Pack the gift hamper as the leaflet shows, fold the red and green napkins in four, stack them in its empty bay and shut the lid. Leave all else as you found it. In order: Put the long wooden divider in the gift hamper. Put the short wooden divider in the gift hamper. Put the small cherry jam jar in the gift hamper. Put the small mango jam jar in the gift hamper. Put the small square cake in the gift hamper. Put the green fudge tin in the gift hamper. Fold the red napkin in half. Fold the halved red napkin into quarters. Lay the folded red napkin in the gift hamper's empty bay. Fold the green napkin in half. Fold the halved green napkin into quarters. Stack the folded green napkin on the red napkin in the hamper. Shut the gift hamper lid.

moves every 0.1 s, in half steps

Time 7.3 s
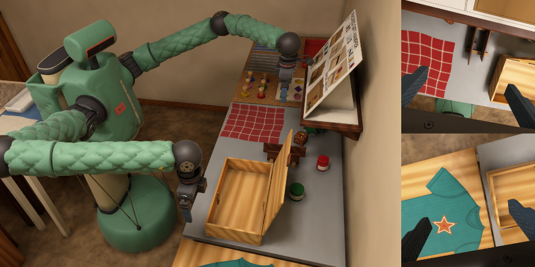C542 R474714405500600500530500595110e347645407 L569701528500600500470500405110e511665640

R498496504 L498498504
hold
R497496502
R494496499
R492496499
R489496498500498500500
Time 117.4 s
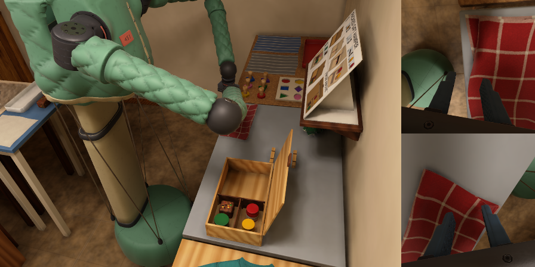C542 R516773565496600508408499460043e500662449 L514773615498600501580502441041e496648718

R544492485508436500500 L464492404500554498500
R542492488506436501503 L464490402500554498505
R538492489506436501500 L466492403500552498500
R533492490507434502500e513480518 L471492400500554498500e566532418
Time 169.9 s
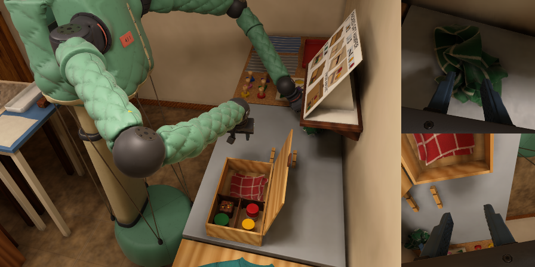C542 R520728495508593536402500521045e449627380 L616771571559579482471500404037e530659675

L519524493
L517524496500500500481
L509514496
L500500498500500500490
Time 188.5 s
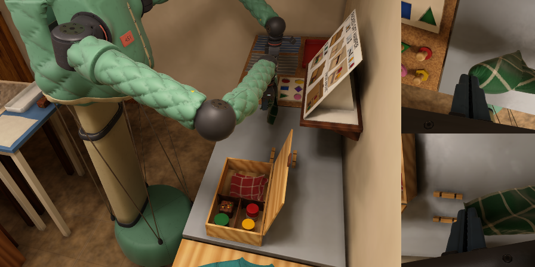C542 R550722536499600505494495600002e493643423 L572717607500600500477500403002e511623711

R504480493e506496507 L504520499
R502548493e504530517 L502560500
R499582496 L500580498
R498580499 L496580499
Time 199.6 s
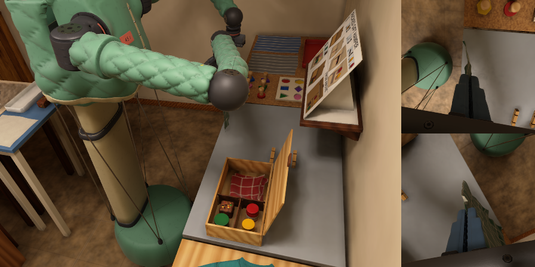C542 R506708563496600502418495556002e504631438 L524708624497600502590504456002e477622735

hold
hold
hold
hold
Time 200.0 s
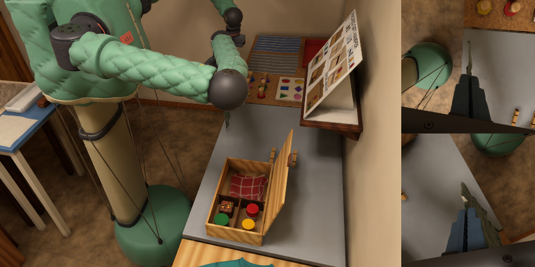C542 R506708563496600502418495556002e504631438 L524708624497600502590504456002e477622735

hold
hold
hold
hold
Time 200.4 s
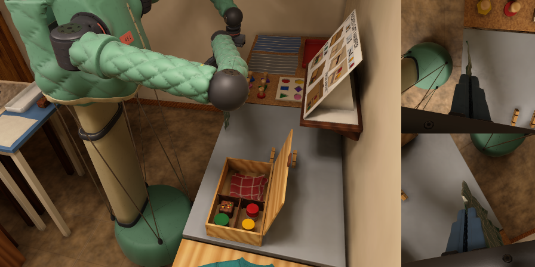C542 R506708563496600502418495556002e504631438 L524708624497600502590504456002e477622735

hold
hold
hold
hold
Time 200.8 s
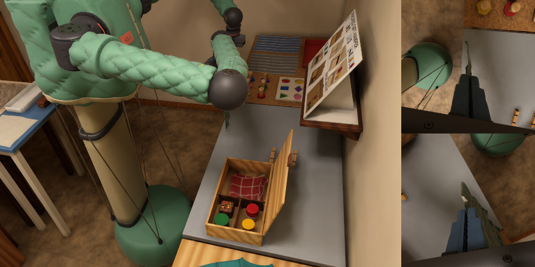C542 R506708563496600502418495556002e504631438 L524708624497600502590504456002e477622735

hold
hold
hold
hold
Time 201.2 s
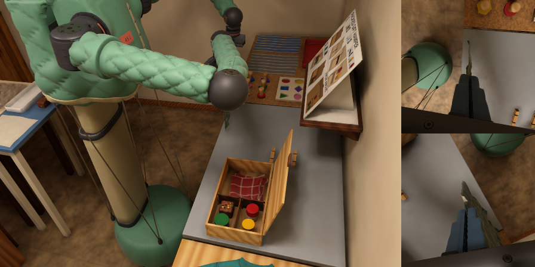C542 R506708563496600502418495556002e504631438 L524708624497600502590504456002e477622735

R515518492500496500500 L515518492500498500500
R532540486500492500500 L534538488
R545550481500492500500 L547546482500496500500
R551548481500494500500 L549546482
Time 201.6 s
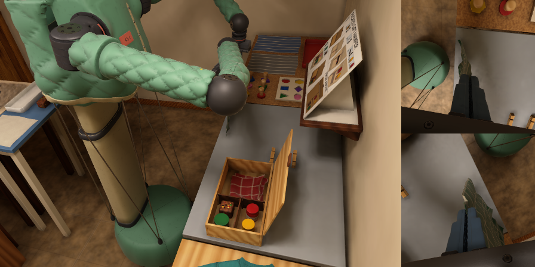C542 R513717561495600502415495552002e503634437 L532716621496600501591504458002e483625731

R553548481500492500500 L553546481500496498500e552520467
R555546480500492498500 L555546482e554518462
R559548479500492498500 L559548481501498498500
R561550479500492500500 L561550479501496498500
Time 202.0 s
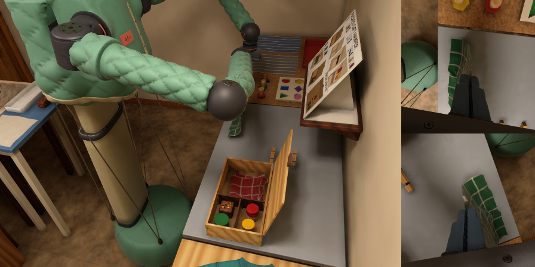C542 R526728557495600501412495547002e502638437 L545728617497600502591504460002e493629725

R565552478500492500500 L565550478
R567552477500492498500e504520516 L565550478500496500500
R563550478500492498500 L563548478
R563550478500492498500 L563550480500498498500
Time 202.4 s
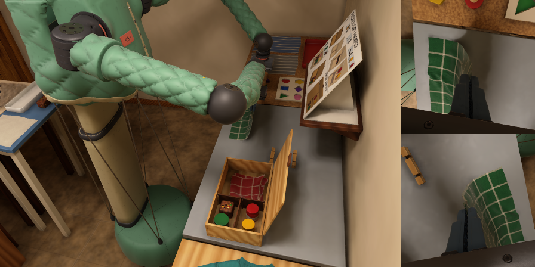C542 R539738553495600501410495542002e502643439 L558738613496600502592504462002e504635716

R561548479500494500500 L563550480500496498500e551526448
R563548480502494500500 L563548478
R563550480501492498500 L565548478500496498500
R565552478500492498500e507530537 L563552478
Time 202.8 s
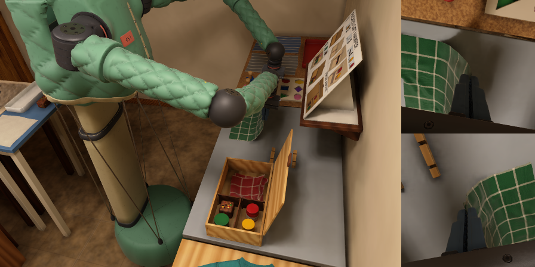C542 R553750549495600501408495538002e502649442 L572750609496600501593504464002e513640706

R565550478500492498500e508530539 L565550480501498498500
R559546481500492498500e509532543 L559546481501498498500
R534530488 L534528488
L509504496500498498500
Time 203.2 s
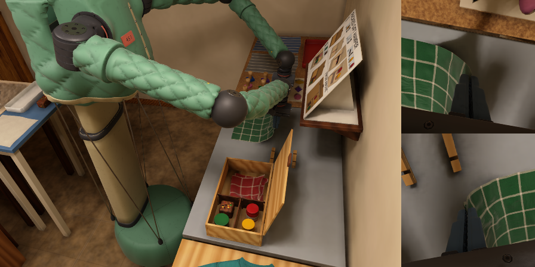C542 R566760545495600500406495533002e503653448 L584760605497600501594504465002e520646697

R496494499
hold
L498496499
hold
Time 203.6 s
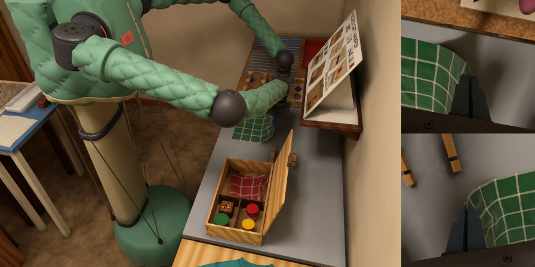C542 R565759545495600500406496533002e503653448 L584759605497600501594503466002e519646697

R501500498 L501500498
R503500497 L503500497
hold
hold
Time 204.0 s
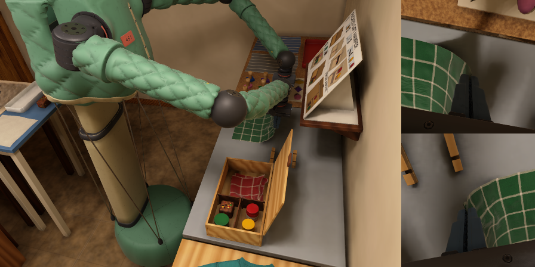C542 R566760545495600500406495533002e503653448 L585760605497600501594503466002e520646696

L496494499
hold
hold
R466502512500498500500 L465500515
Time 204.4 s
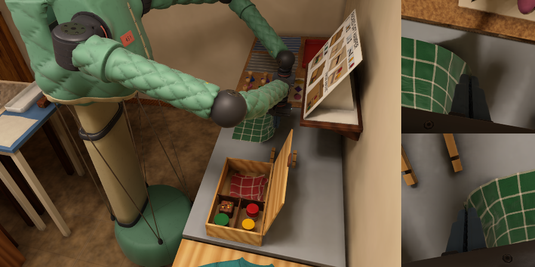C542 R566760545495600500406496533002e503653448 L584760605497600501594503466002e520646697

R435506528500496500500 L430506532500498500500
R420508536500496500500e498516511 L413510540500496500500
R422510534e501514514 L414510536500496500500
R427520528500498500500 L423520529
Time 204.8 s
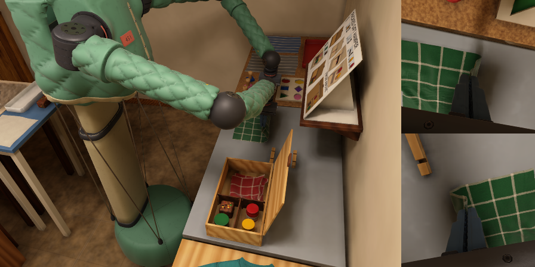C542 R550763552496600500405496531002e502655447 L567762613498600501595502468002e511645706

R431530521 L430528524500498502500
R438536515 L436534518
R441540512 L442538514e491512504
R446540513 L447540511e496514499
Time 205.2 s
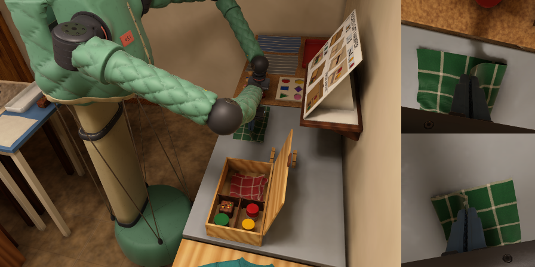C542 R537771556495600500405495531002e500661448 L554771617497600501595504468002e506647711

R455534511 L455534511
R473518507 L471520507
R488504501
L498496499
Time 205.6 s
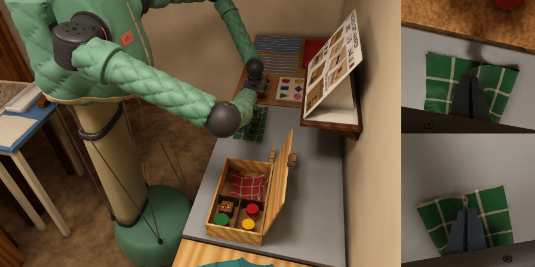C542 R532775558495600500405496531002e499665449 L549775618497600501595503468002e505648712

hold
hold
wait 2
L496494501
R498496499
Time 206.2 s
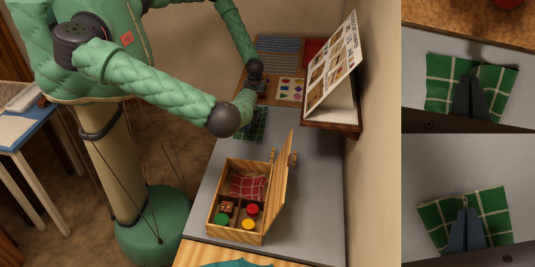C542 R532775557495600500405495530002e499665449 L549775618497600501595504468002e505648712

L496496499
hold
hold
hold
R480498503500498500500 L479500505502498500500
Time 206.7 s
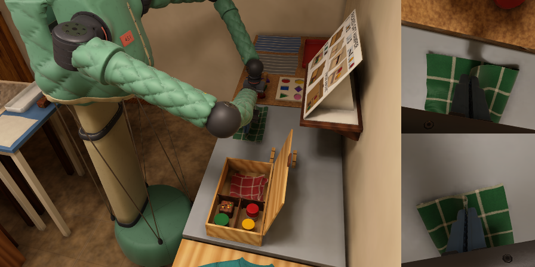C542 R532775557495600500405495530002e499665449 L549775618497600501595504469002e505648712

R465502507500496500500e502506510 L457504511502496500500
R461508510500496500500e501508512 L451508512500496498500
R467512508500496500500 L457512511
R471522507 L467522508500498500500
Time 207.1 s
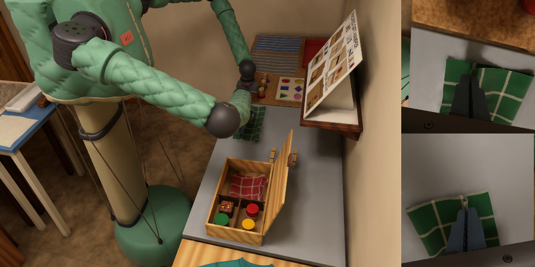C542 R525777560495600500404495527002e498666449 L539778621497600501596503471002e501648715

R480530503500498500500 L476530504
R487530499 L486530501500498500500
R491526498 L492524500500498500500
R496514499 L496512499
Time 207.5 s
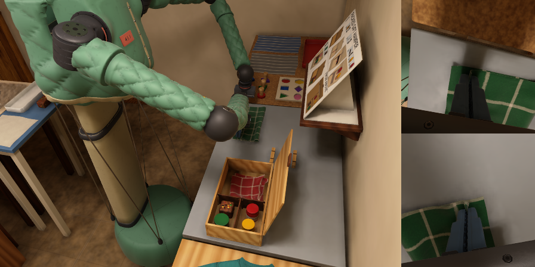C542 R522784560495600500404495527002e497670451 L537784621497600501596503472002e501651714

hold
hold
hold
R490496500500500498514
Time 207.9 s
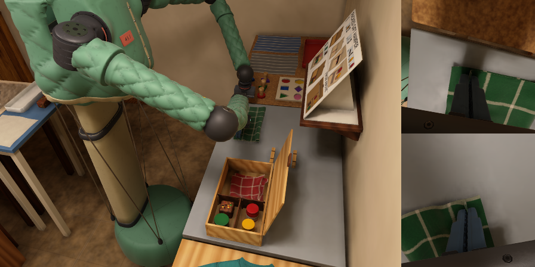C542 R522784560495600500404495527002e497671451 L537784622497600501596503472002e501651714

R481496505500500498524 L496498499500500500511
R467498508 L490498502
R459494510e502504508 L483496504500500500524
R461480510 L471496507
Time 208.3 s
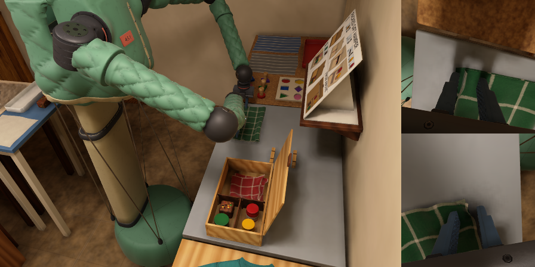C542 R516783562496600500404496527026e497671451 L535784622497600501596503472026e500651714

R474462504500498500500 L461494510
R493452498502492500500 L461486510
R511452495502482500505 L468476506e494486510
R529466491504462499500 L482458500
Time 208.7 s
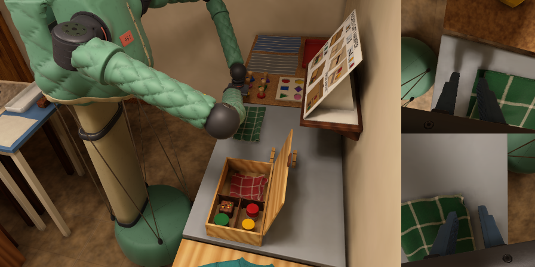C542 R516774562496600501401496517031e498666449 L528781624497600501596503472026e497649718

R540482488507446496505e517462504 L495446489500506500505
R546492485507440496500e516464504 L493458456500526500500
R548492484508438498504e514470507 L485476421500546498510
R546494485508440500500e512476507 L476488403500554498500
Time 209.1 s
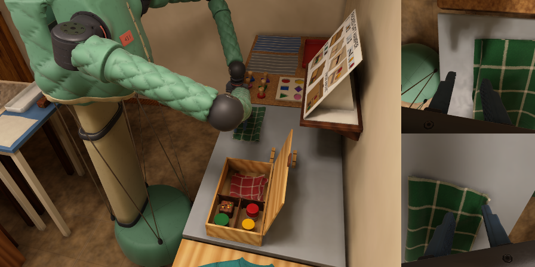C542 R526773559496600505404498472039e501658448 L526773613498600501587502450036e500648716

R548492484508440500504 L472490402501556498505
R546492485508438500500 L467490401500558498500
R542492486508438500503 L468492403500558498505e560528427
R538492487509436502500 L471492400500558498500e564526418
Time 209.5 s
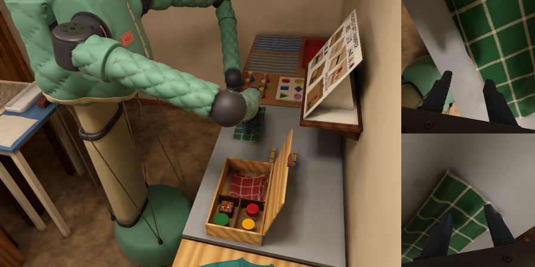C542 R536772556492599509426500433046e503653448 L520772592500600501558501419046e512655702

R534492488507436502500 L478490400500558500500e563522414
R528492489507436504500 L485492399498558500500e562518410
R520492491507438504500 L496492398498554499500e560514407
R512492491505438505500 L506492398498552499500e559510403
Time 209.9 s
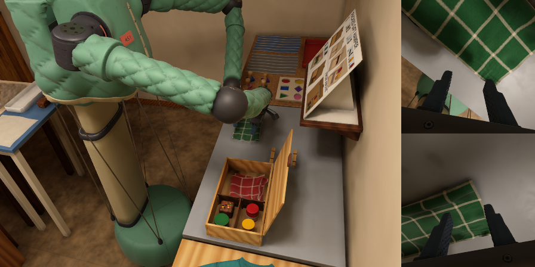C542 R542771554485598509465503406046e504651450 L518771570501600500520500402046e525658684

R505492495505442505500 L512492408500548500500
R500494498503464503500 L509494444500530500500
hold
hold
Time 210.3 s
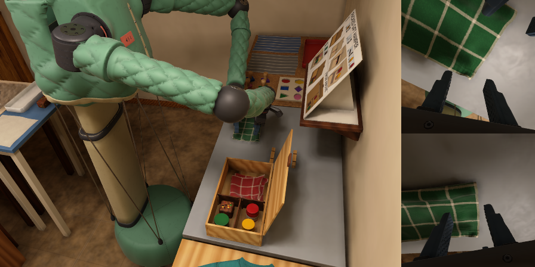C542 R543770553480598506486504401046e505651452 L520771560501600500501500400046e531659672

L496496501
hold
hold
R499500496 L500500498
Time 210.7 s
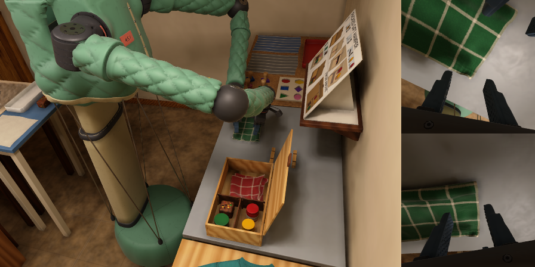C542 R543770553481598506486504401046e505651452 L520770560501600500502500400046e532659672

L500500498
hold
hold
hold
R505530495504496499503 L509530494504498499503
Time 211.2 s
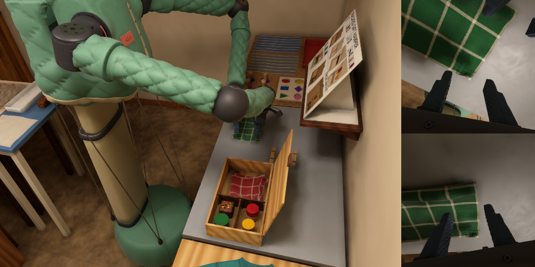C542 R543771553481598506486504401046e505651452 L520771560501600500502500400046e532659672

R513562493508494498500e487554515 L520560489508496498500
R508566492e489554521 L516564490506496501500
R505548497e494538524 L507548494
R500530500501500498500 L500532500
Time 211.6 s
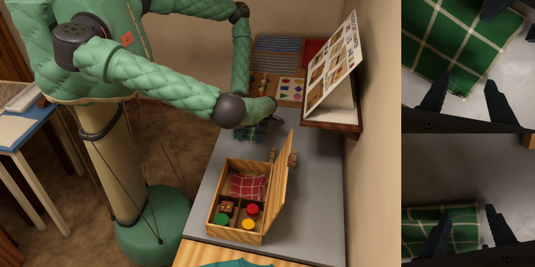C542 R545782552481598509489507401049e503660455 L524782559500600504504504400049e532665665

R497514503501500498488 L498516500500500498488
R497506505 L495506505
R499506511500500500476 L497502511500500500477
R498506517 L498500515
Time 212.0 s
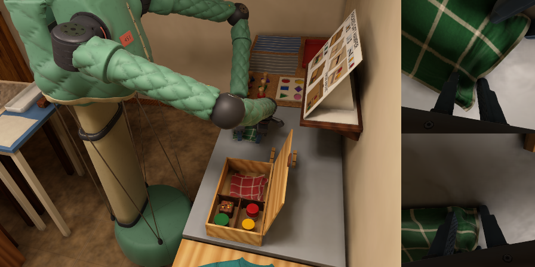C542 R545785552482598509488507401033e503661456 L524785559501600503504503400028e531666666

R498504519502500500490 L499500515500500500490
R499504521504500499490 L498500515500500500490
R498504519504500499491 L498500515500500500493
R498504517504500499492 L496500516500500500493
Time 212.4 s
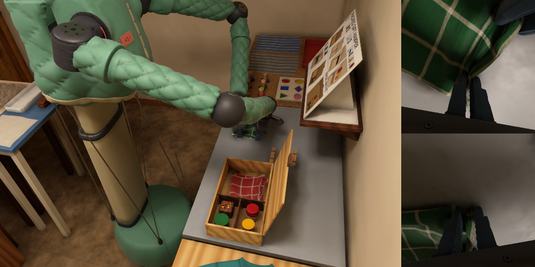C542 R546785556482598508488506401018e504662459 L524785562501600503504503400007e530665669

R498504517502500500492 L497502513500500500495
R497504513502500501493
R497504503502500500495 L497502503
R498504499502500500495
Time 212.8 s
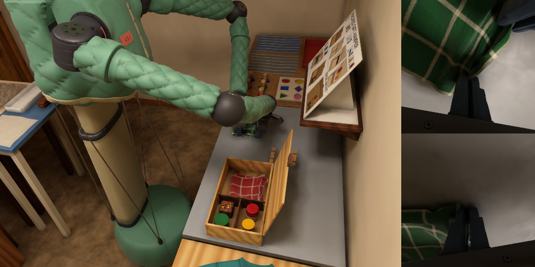C542 R546785559482598509488507401006e504663460 L524785565501600503504503400003e530665670

R497504497 L496502501502500500500
hold
hold
R498490500493500498500 L497486503495500497500
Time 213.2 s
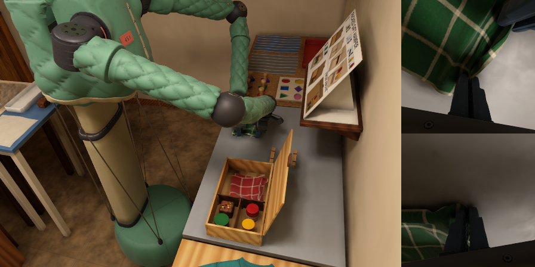C542 R546785559481598510488508401006e504663460 L524785565501600504504504400003e530665670

R498474500488500495500 L497472503490500494500
R499462504490500494500e514472517 L497464505490500494500
R499460502497500495500e512472507 L497460505496500493500
R499452502499500494500 L499452502498500492500
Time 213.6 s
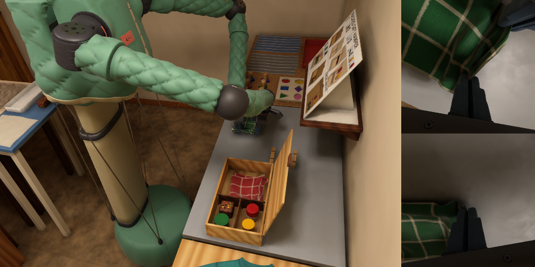C542 R546780560484599504489502401003e506656461 L524780566505600498504498400003e528662676

R500444502499500494500 L501444504499500494500
R503436505498500492500 L501438506499500494500e502464518
R504440507499500494500 L502440508499500494500
R501462506499500496500 L499464504
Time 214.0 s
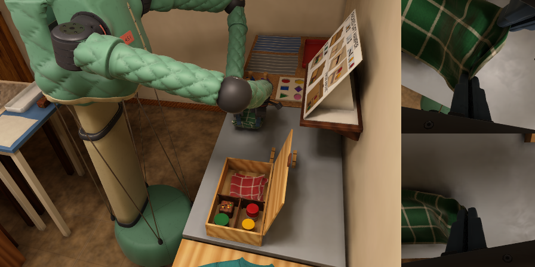C542 R547767561490599503489502401003e508647459 L525767567510599497504496400003e528655681

hold
hold
L498498499
hold
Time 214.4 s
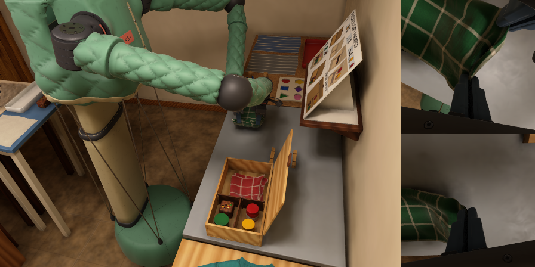C542 R547766561490599503489502401003e508647459 L525766567510599497504496400003e528655681

hold
L494496501
R496494501
hold
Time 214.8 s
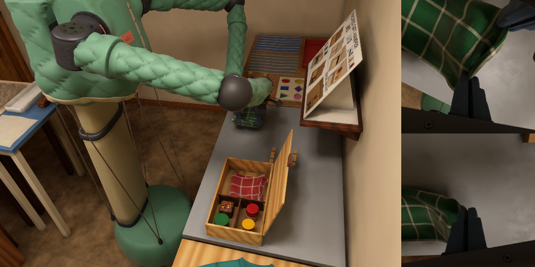C542 R547766561490599503489502401003e509647459 L525765568510599497504496400003e528655682

hold
hold
R504458501 L502458501
R511418503e511460501 L510418506
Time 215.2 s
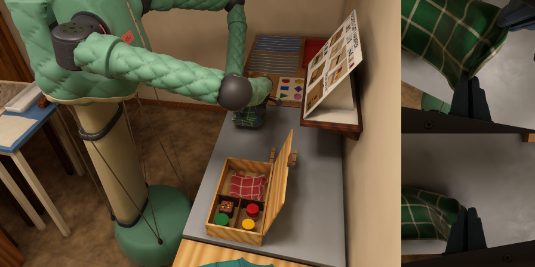C542 R547763562490599503489502401003e509645459 L525763568510599497504496400003e527653682

R516398506e513446503 L514400507
R514402507e508454500 L512404505
R515400502500502500500e505456495 L512402505
R512402497500504500500e505454495 L511404501500504500500
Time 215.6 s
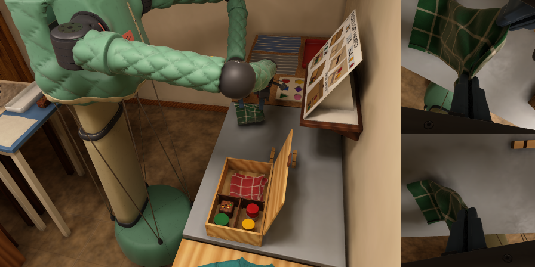C542 R551742563490599503488502401003e510632456 L529741570511599496504496400003e527642688

R509406487500508500500e501456485 L509408496500508500500
R505406478500512500500e496454476 L507406488500514500500
R500404465500518500500e492450467 L503406481502520501500
R493406456500524500500e485452456 L500408475502524501500e508478492
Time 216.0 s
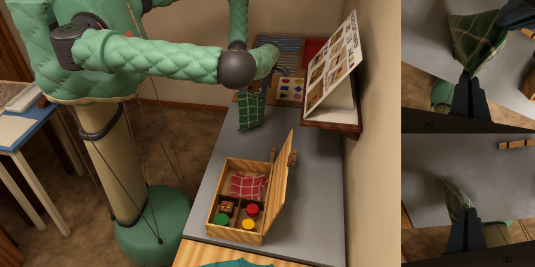C542 R552722560491599504480502402003e509620450 L531722568510599496494496400003e528632690

R492406450500528500500e482454451 L499408469500526500500e515452486
R491410449500528500500e478456452 L499414469500526500500e514460488
R490416441500530500500e475458448 L502418465500530500500e520452474
R486428435500532500500e470464444 L500430459500532500500
